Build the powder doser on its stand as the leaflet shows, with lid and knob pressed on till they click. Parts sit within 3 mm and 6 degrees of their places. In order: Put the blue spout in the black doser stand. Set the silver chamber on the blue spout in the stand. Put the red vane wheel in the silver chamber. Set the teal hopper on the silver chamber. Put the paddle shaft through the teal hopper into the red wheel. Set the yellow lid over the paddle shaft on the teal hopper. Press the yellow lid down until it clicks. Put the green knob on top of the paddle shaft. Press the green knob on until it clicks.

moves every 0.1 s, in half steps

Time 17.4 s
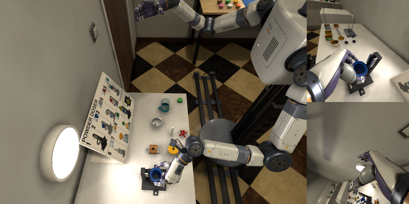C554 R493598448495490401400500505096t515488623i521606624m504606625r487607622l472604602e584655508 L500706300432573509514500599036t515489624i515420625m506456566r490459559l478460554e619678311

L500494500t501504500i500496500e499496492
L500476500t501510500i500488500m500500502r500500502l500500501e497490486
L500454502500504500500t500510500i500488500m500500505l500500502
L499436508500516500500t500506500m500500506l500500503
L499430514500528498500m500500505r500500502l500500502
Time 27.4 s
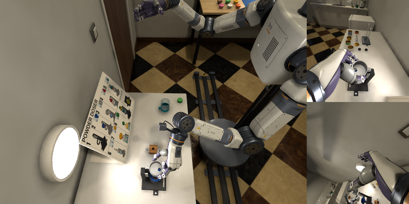C554 R493598448495490401400500505096t515488623i521606624m504606625r487607622l472604602e584655508 L501684301437576481471500596036t515489624i515421625m506455562r490457555l478458551e601680329

L499522490
L500514496498496500500
hold
L500500502500500500500
L500498502
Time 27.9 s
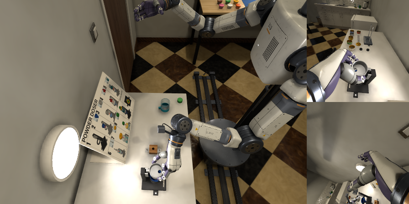C554 R493598448495490401400500505096t515488623i521606624m504606625r487607622l472604602e584655508 L501687300438575479468500595036t515489624i515421625m506455562r490457555l478458551e600680330

L500498500
hold
hold
L500500500500500502500
L500502502500500504500
L500508502500500504500
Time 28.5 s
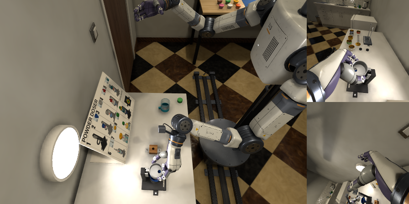C554 R493598448495490401400500505096t515488623i521606624m504606625r487607622l472604602e584655508 L500687300437574479468500595036t515489624i515421625m506455562r490457555l478458551e601680330

L500512500
L500518500
L500520500e507502495
L500526500
L500530500
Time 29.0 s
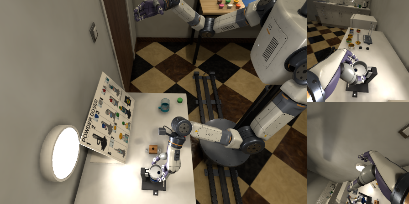C554 R493598448495490401400500505096t515488623i521606624m504606625r487607622l472604602e584655508 L500692300436574479468500595036t515489624i515421625m506455562r490457555l478458551e602681330

L500534500
L500532500t502488500i500510499
L500526500
L502520500
L502512500
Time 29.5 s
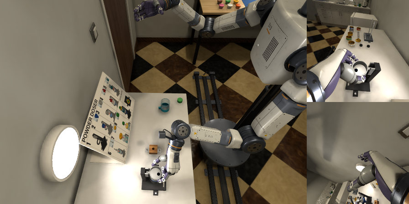C554 R493598448495490401400500505096t515488623i521606624m504606625r487607622l472604602e584655508 L500699300436574479469500595036t516489625i514421625m506455562r490457555l478458551e604682331

L500506500
L500504500
L500504500
hold
hold
Lt500489499
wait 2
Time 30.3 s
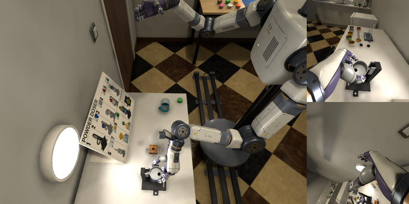C554 R493598448495490401400500505096t515488623i521606624m504606625r487607622l472604602e584655508 L500700300436574479468500595037t516489625i515421625m506455562r490457555l478458551e604682331

Lt500494500i501505500
L500500498t501500500i500501500
Lt500502500i500498500
L500496500t500504500i500496500
L502478502t500507500i500491500m500501503r500501502l500501501
L507460511500502500500m500501506r501504504l501503503
L527470537500504500500t499501500i500496500r500501505l500501504e520506502
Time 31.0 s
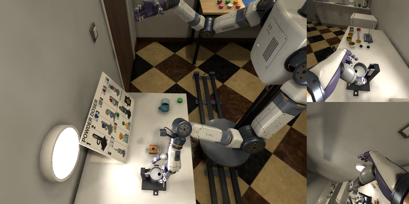C554 R493598448495490401400500505096t515488623i521606624m504606625r487607622l472604602e584655508 L502695302436574479469500595048t516497625i515412626m506456567r490459558l478460553e604682331

L546494565500506500500m500500506r500501503l501501503e541516512
L558512580500508498500m500500505r500499505l500499504e556524522
L562518584500510498500m500501505l501501504e558524526
L560520584500510498500l501501504e560520526
L562522586500508498500r500500502e558516524
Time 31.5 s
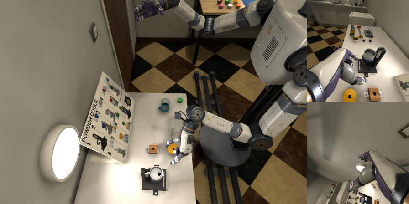C554 R493598448495490401400500505096t515488623i521606624m504606625r487607622l472604602e584655508 L517698323436575485477500597046t515495625i515412626m506457574r490459564l479461559e618687336

L562520584500508498500l500500501e551508509
L562520584500508498500r500501501e546506499
L562520584500510498500r500501501e548506507
L560522584502510498500e548508521
L562522586502508498500e549506529
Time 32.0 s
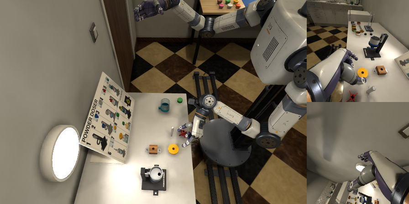C554 R493598448495490401400500505096t515488623i521606624m504606625r487607622l472604602e584655508 L534703346436576490485500599046t515495625i515412626m506457574r490460566l479461560e631689340

L562522584500508498500e547504529
L555526578500508500500e544502526
L546532565500508500500e538500522
L528536539e525500512
L512538517e514500503
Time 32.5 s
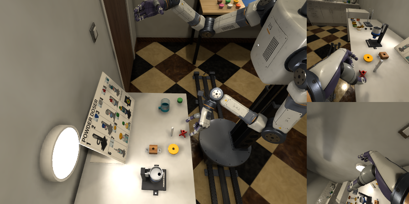C554 R493598448495490401400500505096t515488623i521606624m504606625r487607622l472604602e584655508 L545711362435576493490500599046t515495625i515412626m506457574r490460566l479461560e641690345

L502526504
L500510500
hold
hold
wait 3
L492512499t500491500i500511500
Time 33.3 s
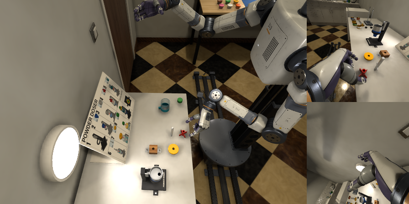C554 R493598448495490401400500505096t515488623i521606624m504606625r487607622l472604602e584655508 L545714362436576493490500600046t515495625i515412626m506457574r490460566l479461560e642690345

L484526498
L480532498t500491500i500511500
L480532498t500492500
L482530498t500501500
L486526499t500497499i501508499m500500499r500500499l500500499
